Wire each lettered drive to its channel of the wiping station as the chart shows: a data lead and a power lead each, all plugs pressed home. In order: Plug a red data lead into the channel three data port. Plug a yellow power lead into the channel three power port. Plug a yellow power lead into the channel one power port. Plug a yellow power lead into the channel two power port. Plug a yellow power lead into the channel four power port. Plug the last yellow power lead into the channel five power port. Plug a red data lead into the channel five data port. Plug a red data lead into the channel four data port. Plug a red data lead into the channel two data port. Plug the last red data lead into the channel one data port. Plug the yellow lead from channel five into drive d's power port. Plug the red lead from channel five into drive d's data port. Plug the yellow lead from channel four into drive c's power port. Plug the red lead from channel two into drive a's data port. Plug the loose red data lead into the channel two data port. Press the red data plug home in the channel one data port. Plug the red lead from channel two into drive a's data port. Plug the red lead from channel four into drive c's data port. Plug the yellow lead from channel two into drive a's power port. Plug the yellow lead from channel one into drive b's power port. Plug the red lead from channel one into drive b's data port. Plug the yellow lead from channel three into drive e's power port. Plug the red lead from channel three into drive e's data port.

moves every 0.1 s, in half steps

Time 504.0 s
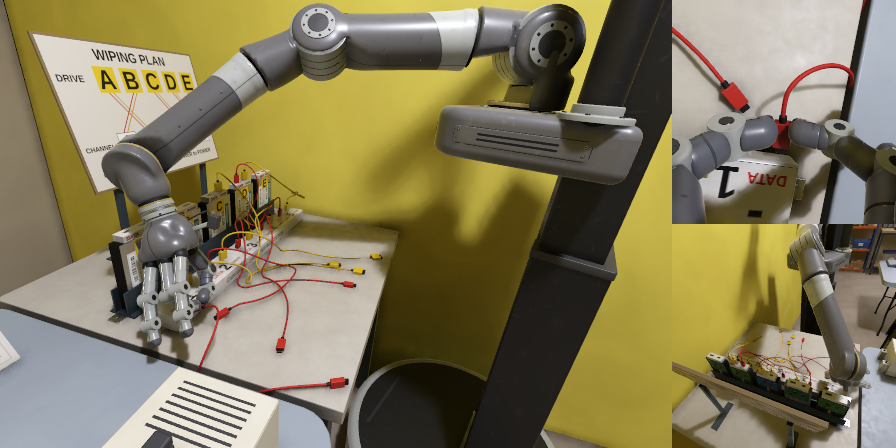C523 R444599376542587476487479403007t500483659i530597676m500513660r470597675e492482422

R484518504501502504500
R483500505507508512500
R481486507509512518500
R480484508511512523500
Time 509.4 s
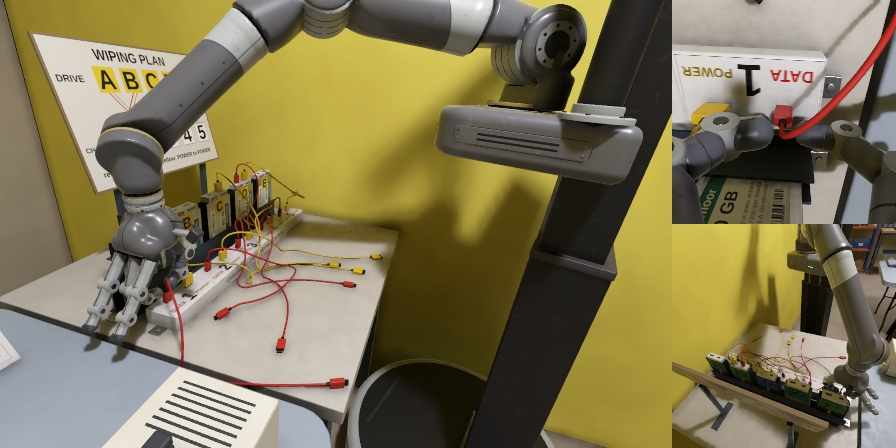C523 R425597383503600504470505405015t500480657i530625657m500518660r470624658e493466411

R500488500t500497500m500503500
R500474500
R503454501
R511440500500498500500
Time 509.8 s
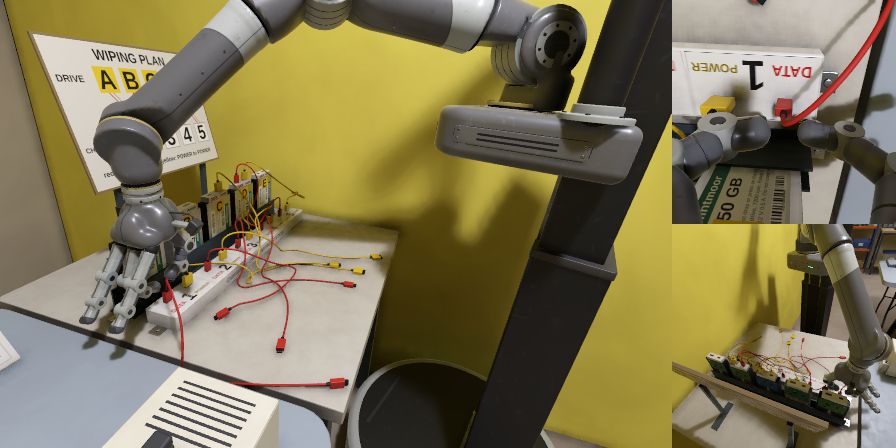C523 R425591383503600504470505405020t500477657i530625657m500521660r470624658e493461412

R530438499498490501500
R552450501497476499500e519428531
R575478510494456500500
R592510516492438501500
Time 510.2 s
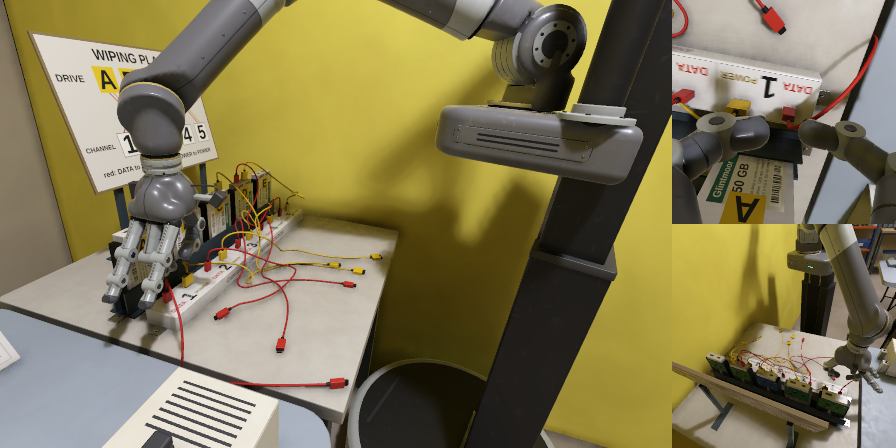C523 R436581383501600502490502401021t500477658i530625657m500521660r470624658e497445418

R589540515489432500500
R573558510489434498500
R549560509492448497500
R530548505495464498500
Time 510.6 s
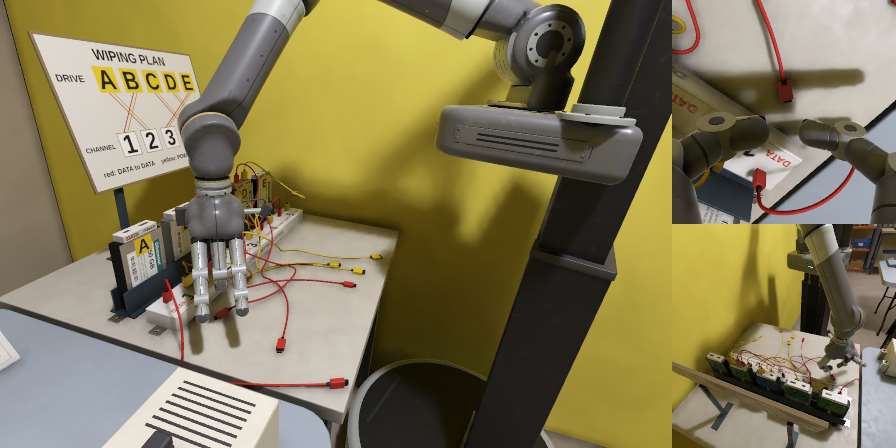C523 R452592386502600496538495407021t500477658i530625657m500521660r470624658e498445428

R513526501497482499500
hold
hold
hold
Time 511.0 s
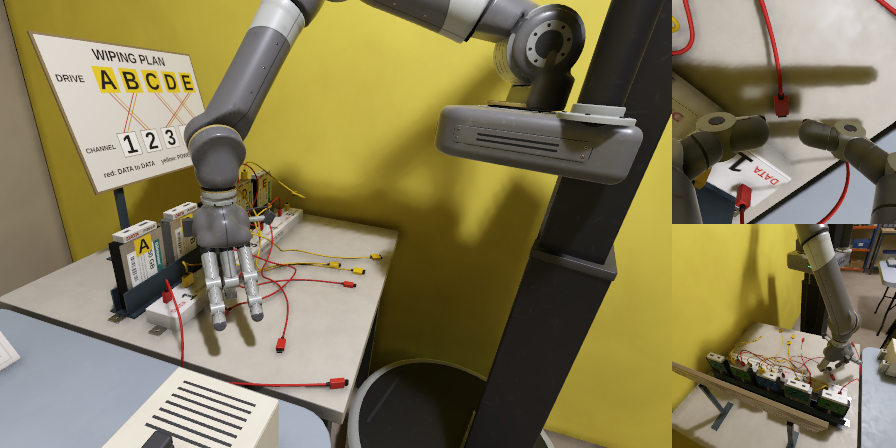C523 R454595386503600495545494411021t500477658i530625657m500521660r470624658e497448429

R500508500500500500500
R500518500501498502500
R499534498503494503500
R499542496505492502500
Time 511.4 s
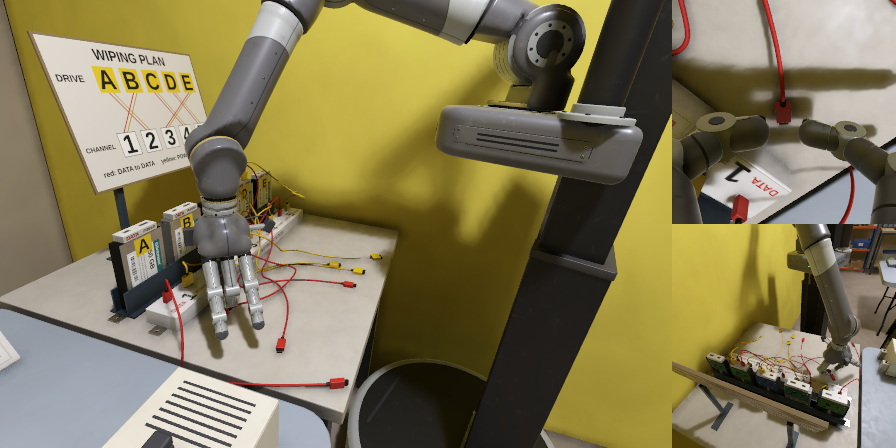C523 R453601386502600497548496412021t500477658i530625657m500521660r470624658e496451427

R500536496
R500524500501498502500
R502510499501498502500
R502502499
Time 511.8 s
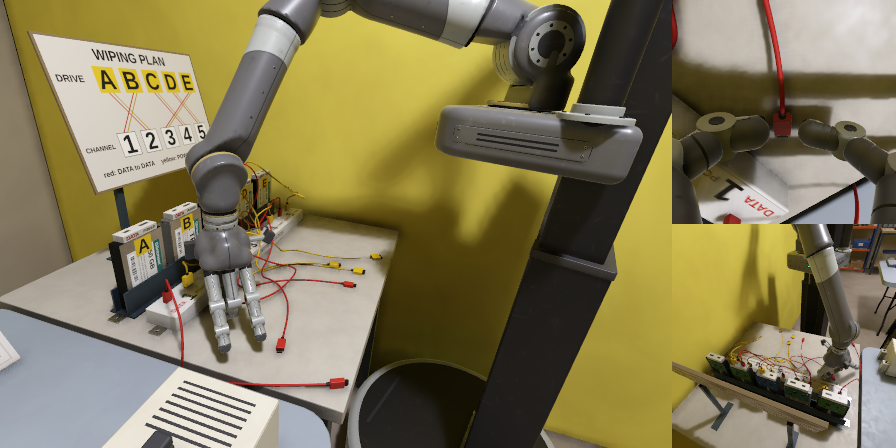C523 R453605386501600498549497413021t500477658i530625657m500521660r470624658e495455424

hold
hold
R499504503497498499500
R499508503495496498500
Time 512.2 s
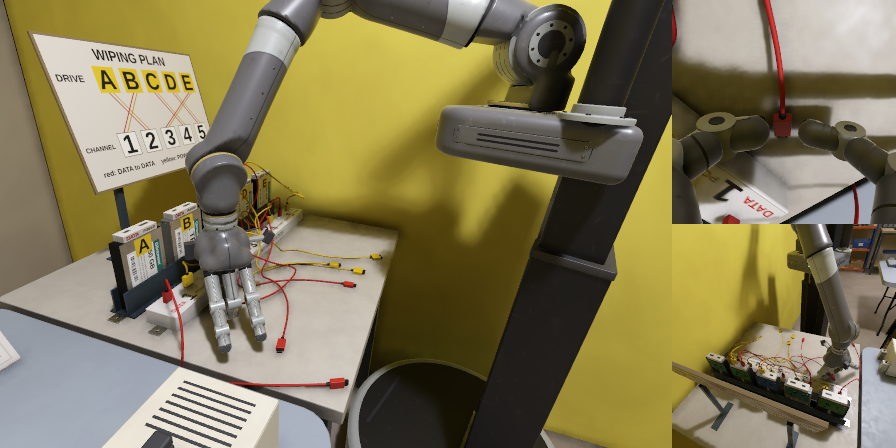C523 R453606386502600497550496414021t500477658i530625657m500521660r470624658e495456425

R499510503492496497500
R499508503492496497500
hold
hold
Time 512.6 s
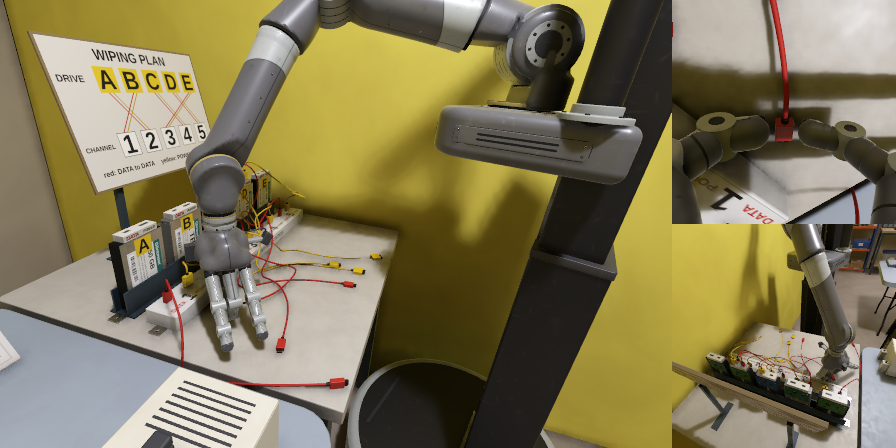C523 R453608386504600493552492415021t500477658i530625657m500521660r470624658e494459430

hold
Rt500506500m500495500
hold
Rm500495500
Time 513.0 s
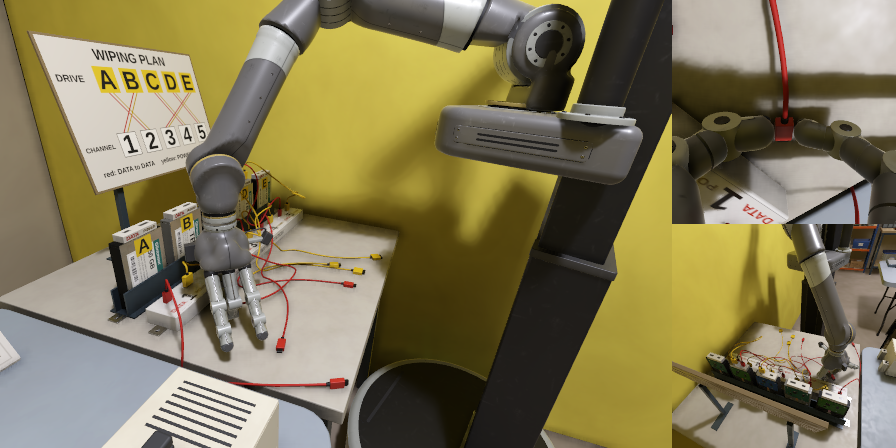C523 R453608386504600493552492415014t500480658i530625657m500518660r470624658e494459430

Rt500504500m500495500
Rm500495500
Rt500503500m500495500
Rt500500499m500497498
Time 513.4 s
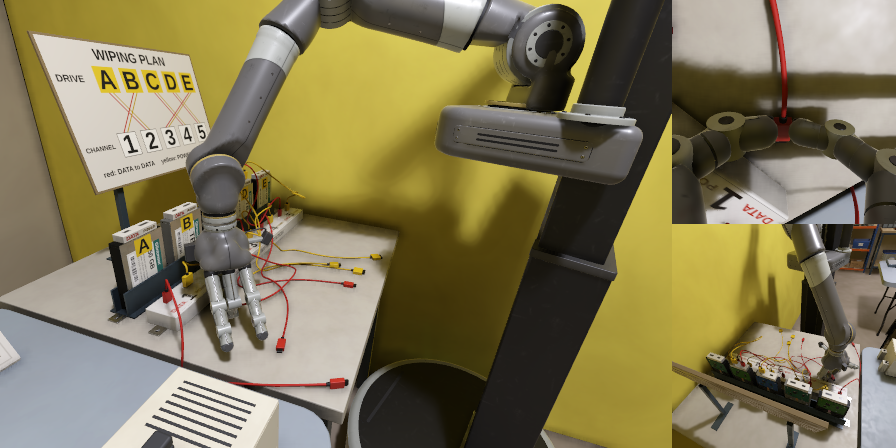C523 R453607386504600493552492415008t500483659i530625657m500514661r470624658e494459430

Rt500505496i500497503m500490494r500498502
Rt500509494i500493506m500484490r500494505
Rt500511493i500491508m500483489r500490508
R502494499t500513493i500492506m500481489
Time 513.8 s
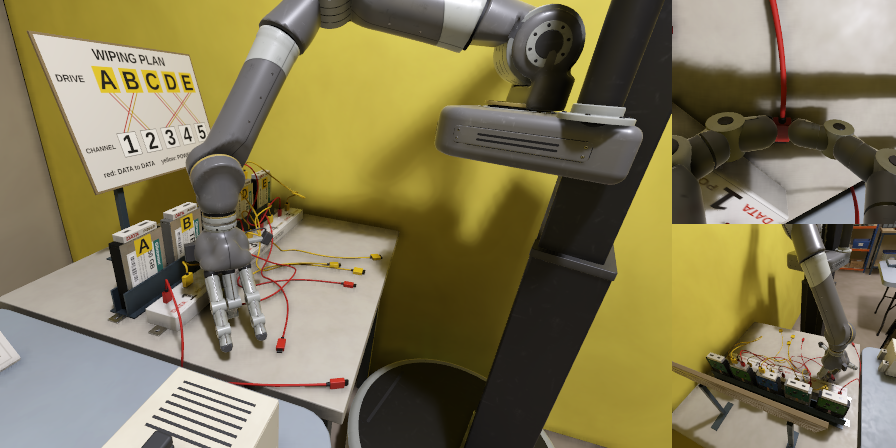C523 R453607386504600493552492415007t500483658i530618663m500513660r470616664e494459430

R502484499i500492506r500492506
R500468500i500493505r500492505
R500452500r500492505
R500450500r500492505
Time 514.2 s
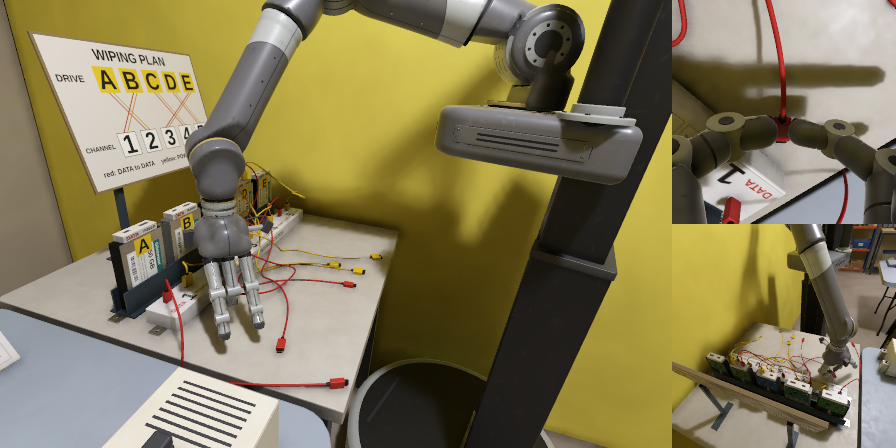C523 R453599386504600493552492415007t500483659i530606671m500513660r470607670e496453431

R502462499i500501499r500492505
R500478500
R500492500
hold
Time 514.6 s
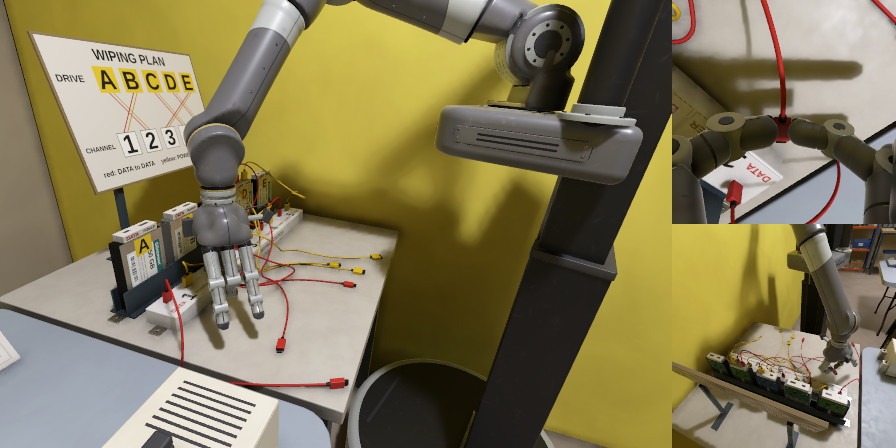C523 R453595386504600493552492415007t500483659i530603673m500513660r470600675e497449431

hold
R496484500500508496500
R490464497502518493500
R483438496504532488500
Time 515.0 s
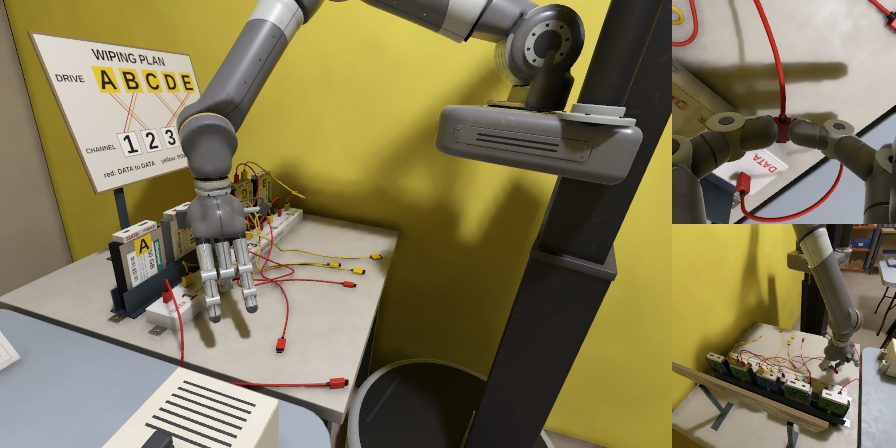C523 R452590386507600493543491410007t500483659i530603674m500513660r470600675e498447432

R474418495504542483500
R460414496502544482500
R449428501501540480500
R435446504499532481500
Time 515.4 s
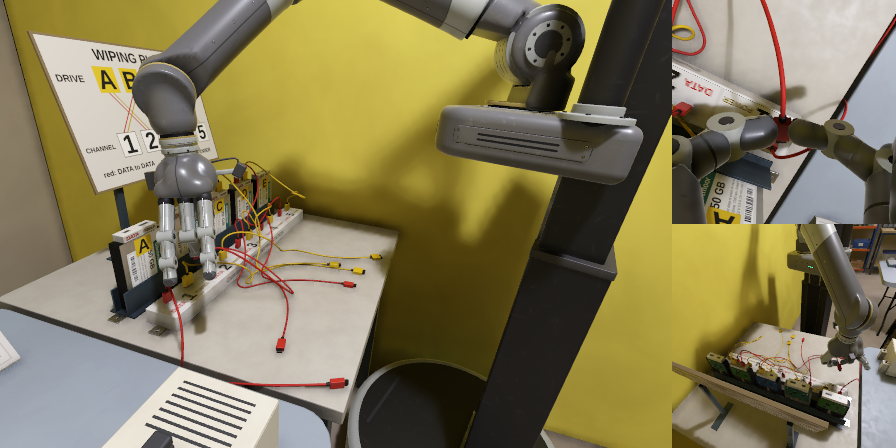C523 R444574385516598492515489402007t500483659i530603674m500513660r470600675e499444430

R427464505498526484500
R428474507496520484500
R432480507497518486500
R440486506498516488500
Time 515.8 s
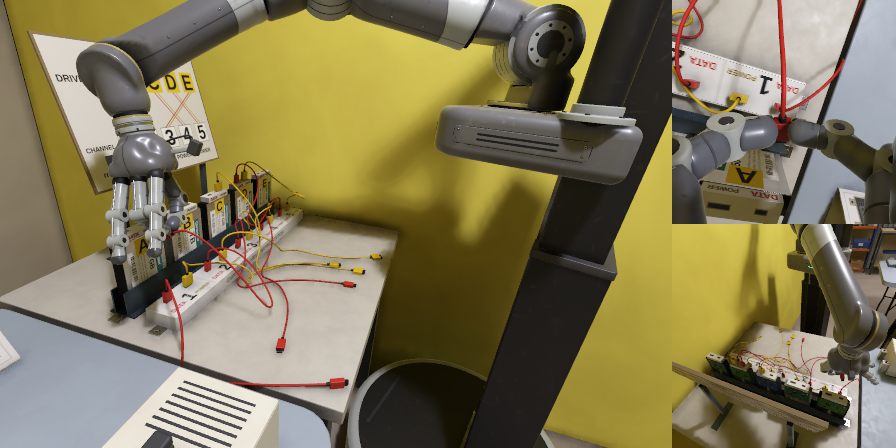C523 R427566387527595485495486401007t500483659i530603674m500513660r470600675e494456425

R452492504497512493500
R461498504498508494500
R466502507498508494500
R474518504
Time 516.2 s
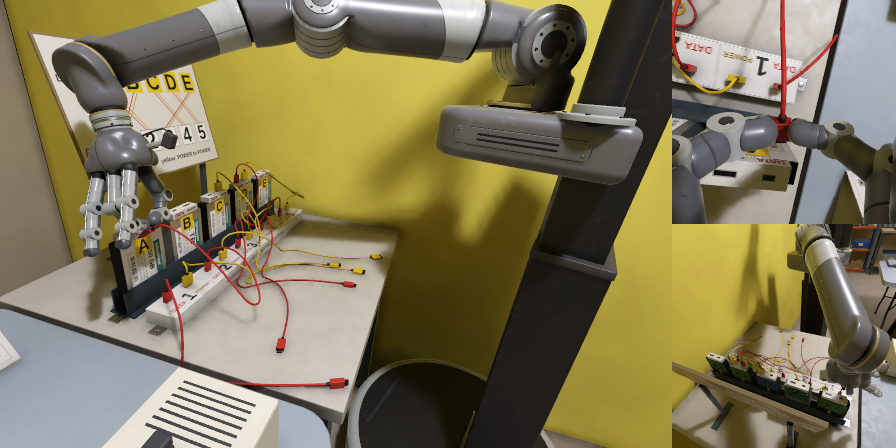C523 R419566388530593481487484402007t500483659i530603674m500513660r470600675e492473417

R482530503
R484518504503502503500
R481496505505506507500
R481484507504508511500
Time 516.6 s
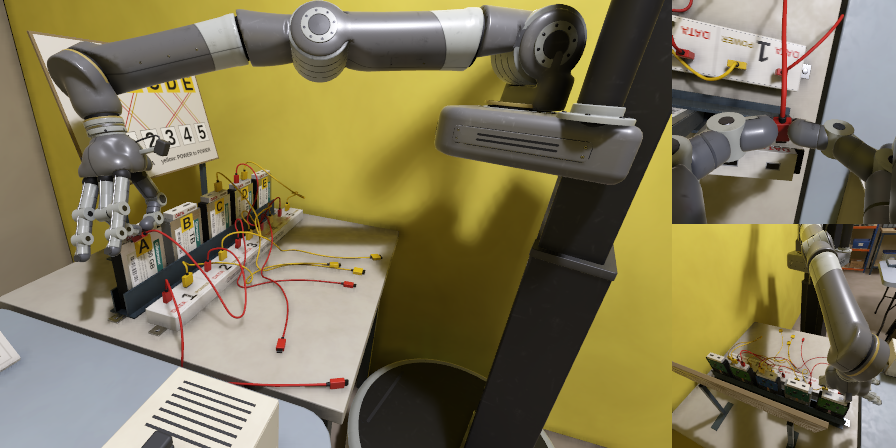C523 R415568388527595482484486402007t500483659i530603674m500513660r470600675e492483413

R485484506505508513500
R483484507505510513500
R483484505505510513500
R481486507507510512500
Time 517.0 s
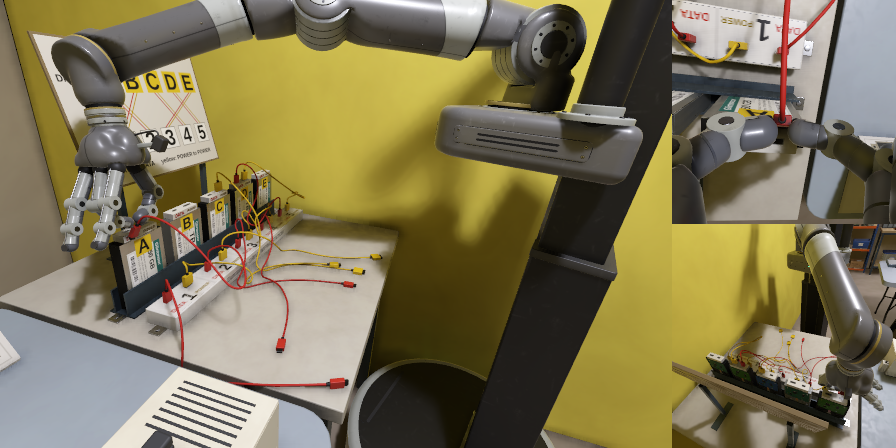C523 R411565390517597485479488403007t500483659i530603674m500513660r470600675e492470418

R483486507506510510500
R488484502503506507500
R492478501504504505500
R487476505513504501500
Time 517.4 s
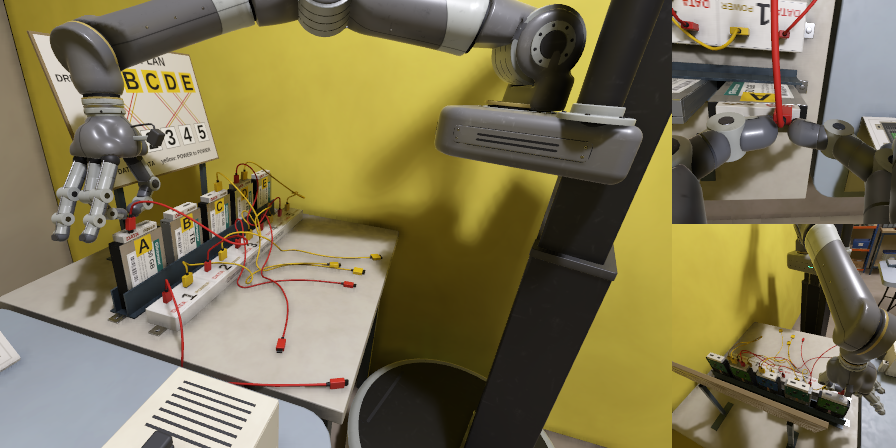C523 R408561391511599489474492404007t500483659i530603674m500513660r470600675e493464419

R483478505521506498500
R489492500514504499500
hold
R501498504
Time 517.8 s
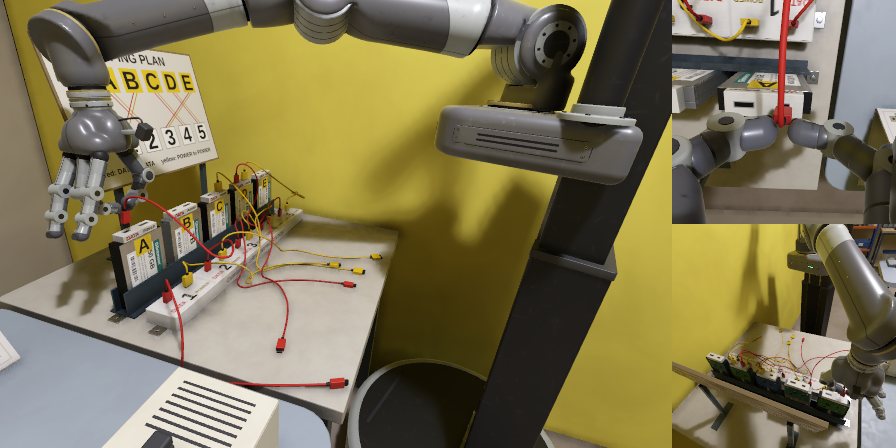C523 R406559391512599496472500404007t500483659i530603674m500513660r470600675e492467412

Rt500513491m500482490
hold
hold
hold
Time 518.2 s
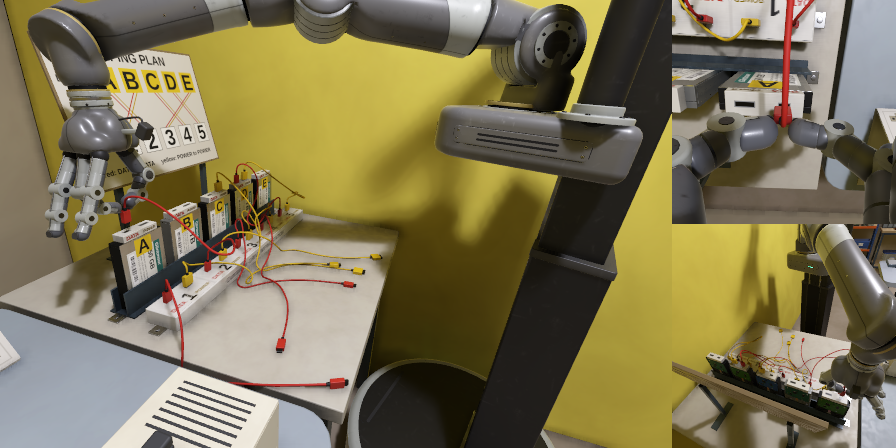C523 R406559391512599496472500404007t500483659i530603674m500513661r470600675e492467413

hold
hold
hold
hold
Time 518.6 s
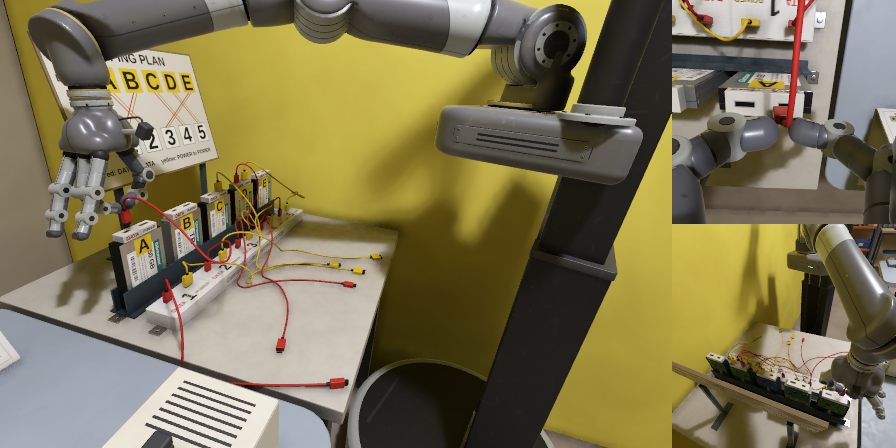C523 R406559391512599496472500404007t500483658i530603674m500514662r470600675e492467413

Rm500481488
hold
hold
hold
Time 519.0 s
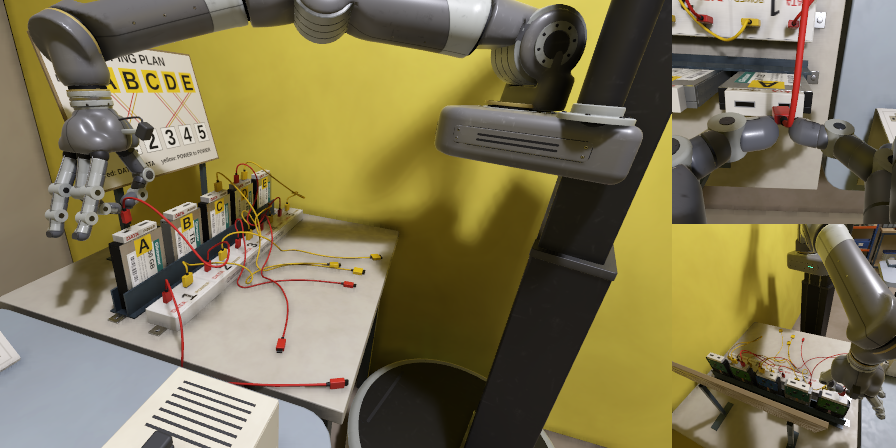C523 R406559391512599496472500404007t500484658i530603674m500514662r470600675e492467413

hold
hold
hold
R500506500487500499500t500512493m500480487
R498510501476500499500
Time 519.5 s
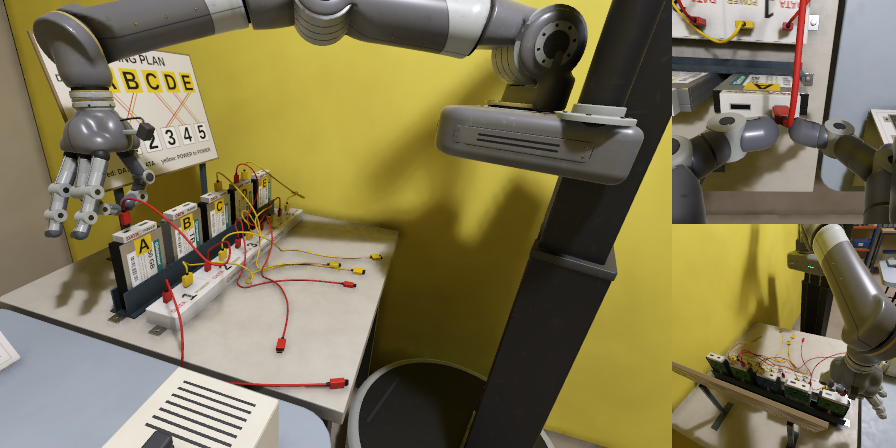C523 R406560391512599490472494404007t500484658i530603674m500514662r470600675e492468414

R497510503482500498500
R498506501
R499506498
hold
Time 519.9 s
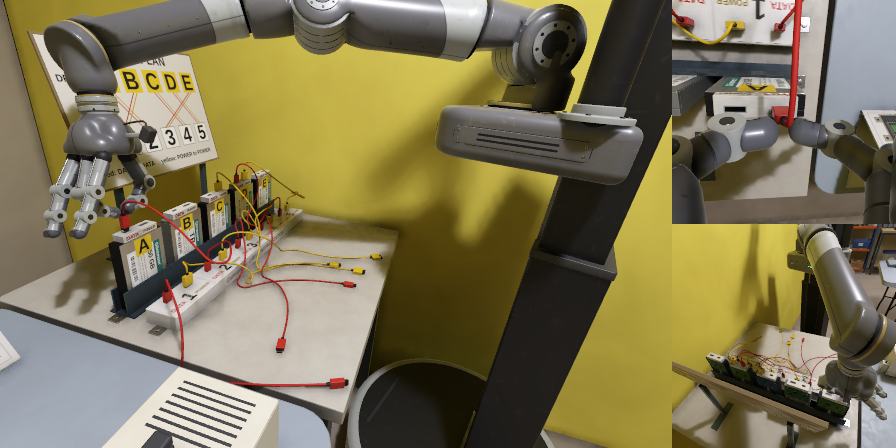C523 R406561391513598485472489405007t500484658i530603674m500514662r470600675e492471416

hold
hold
hold
R500498500
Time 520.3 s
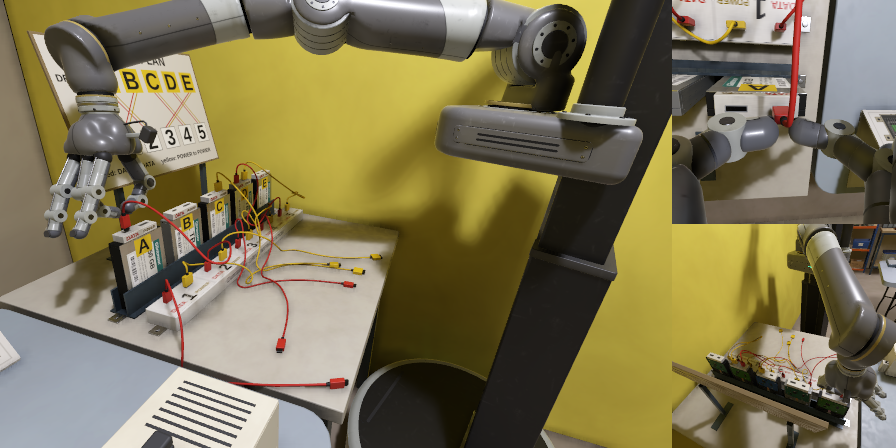C523 R406561391513598485472489405007t500484658i530603674m500514662r470600675e492471416

hold
hold
R500500500
hold
hold
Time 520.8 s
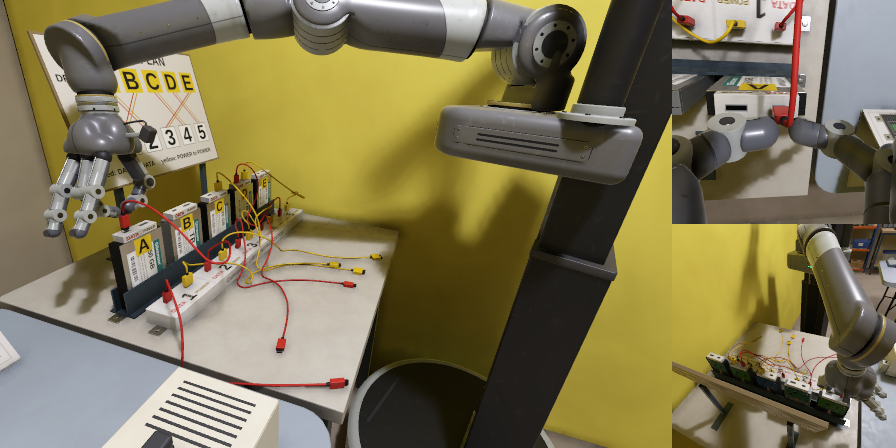C523 R405561391513598485472489405007t500484658i530603674m500514662r470600675e492472416

R500502500
R500504500t500511493m500479486
R500504500
R498504501
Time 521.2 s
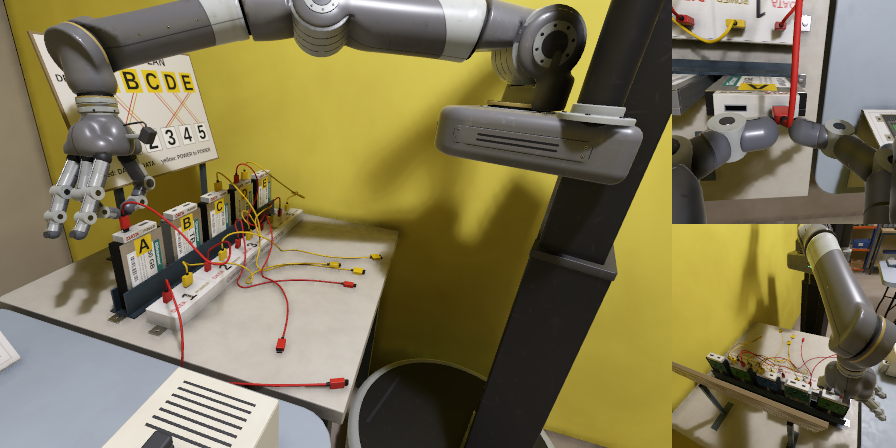C523 R405562391513598485472489405007t500484658i530603674m500514662r470600675e492472416

R499506503
R499506503
R501508502
R501512502
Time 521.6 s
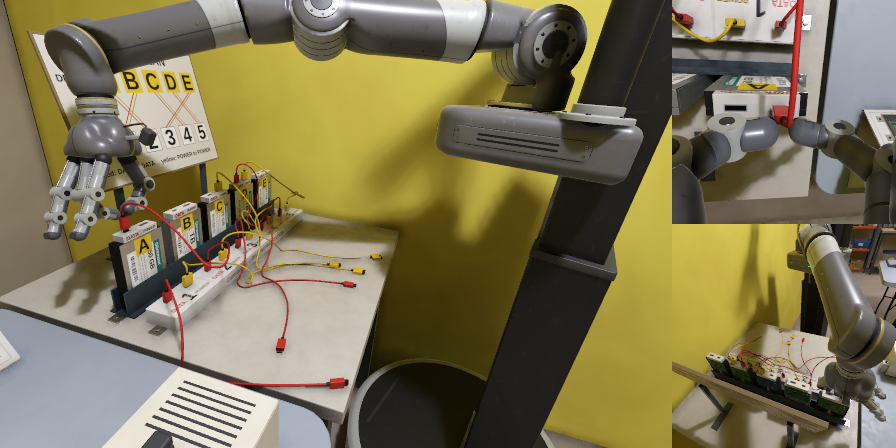C523 R405562391513598485472489405007t500484658i530603674m500514661r470600675e492474416

R503514501
R503518501
R502520499
R504522499
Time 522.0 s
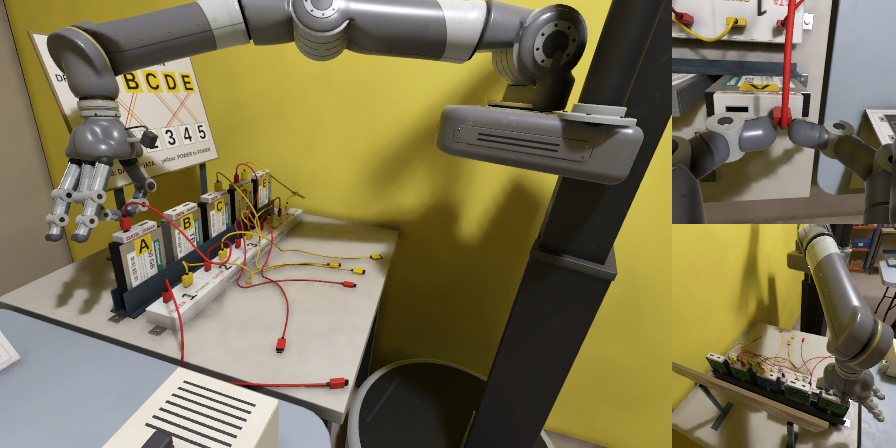C523 R405564392512598485472489405007t500482658i530603674m500513660r470600675e492474416

hold
hold
hold
hold
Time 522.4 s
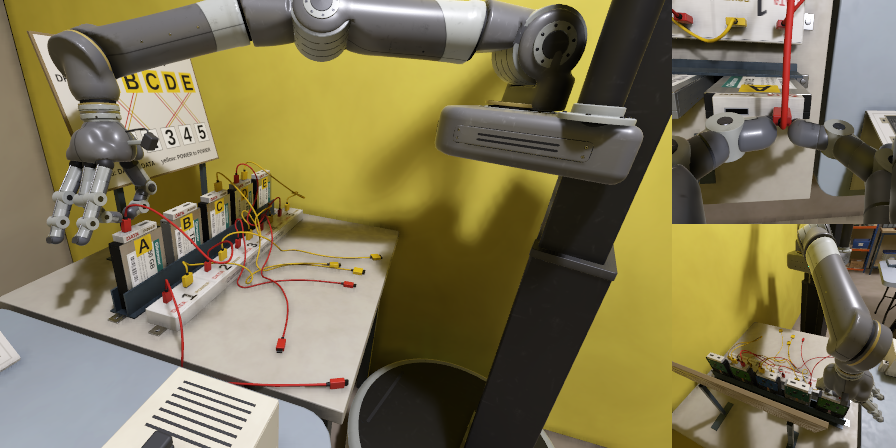C523 R405564392512598485472489405008t500482658i530603674m500513660r470600675e492474416

hold
hold
hold
R501506497
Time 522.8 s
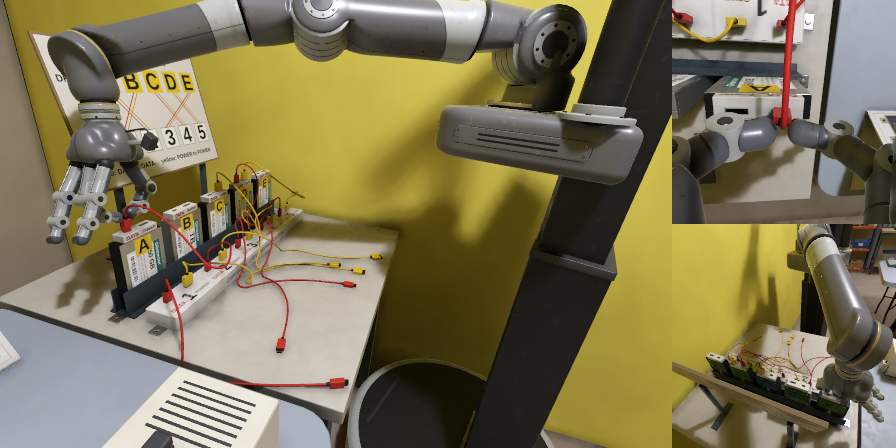C523 R405564392512598485472489405008t500482658i530603674m500513660r470600675e492474416

R499500498t500509496i500504497m500485492
R499500498500500500500t500503498i500502499m500495497
Rt500499500i500501500m500501500
Rt500498500m500502500
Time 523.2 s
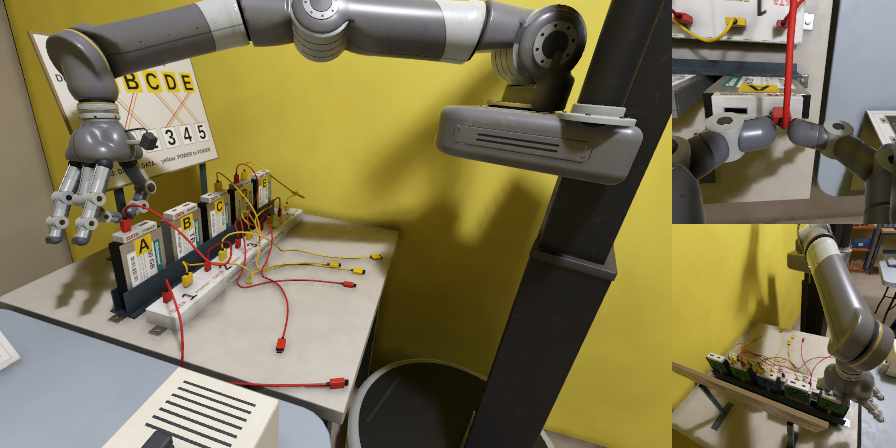C523 R405564392513598485472489405008t500482658i530602674m500513660r470600675e492474416

R500500500t500496500m500504500
Ri500499500
Rt500498500i500508495m500504500r500508495
Rt500501500i500515490m500502500r500514491
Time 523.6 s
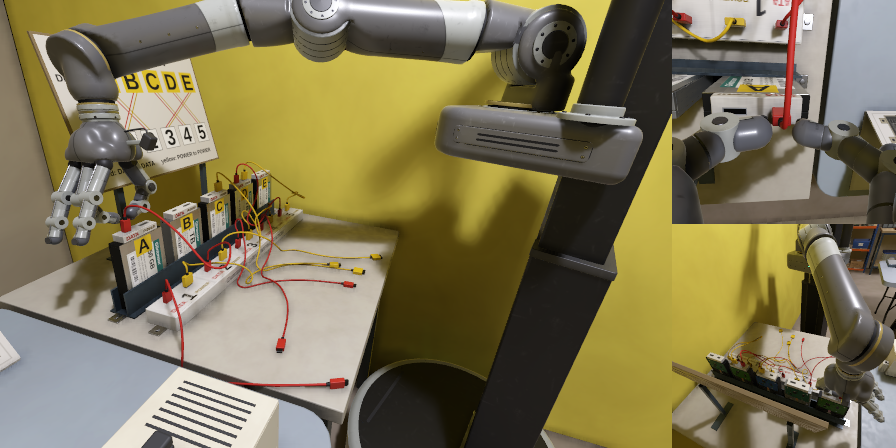C523 R405564391513598485472489405015t500479658i530604673m500517660r470601674e492474416

Rt500501500i500517488r500518487
Ri500512491r500514490
Rr500511491
Ri500505495r500507494
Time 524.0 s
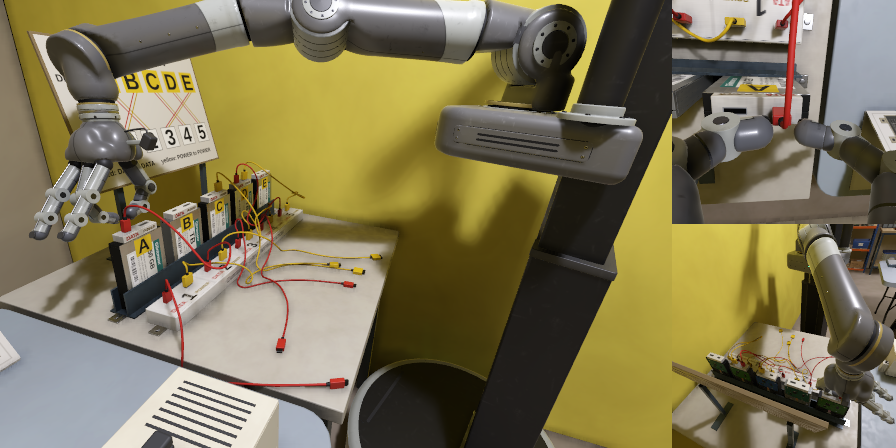C523 R405564391513598485472489405015t500480658i530619662m500518660r470620661e492474416

Ri500505496
R500498500t500497500m500503500
R500488500r500501499
R500476500i500504496
